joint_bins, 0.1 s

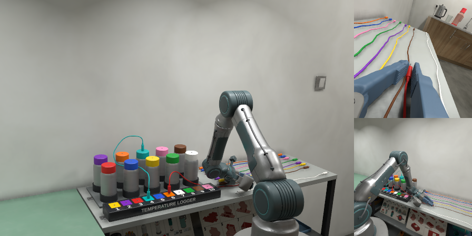R joints 23 45 111 -88 67 -28, 432 -415 19, -25 -90 -37, -97 25 5, 11. Torso joints 18. Base. Camera -544 979 691, 72 -66 -22, -67 -74 3

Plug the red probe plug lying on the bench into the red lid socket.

128 128 128 128 128 128 0 128 128 128 128
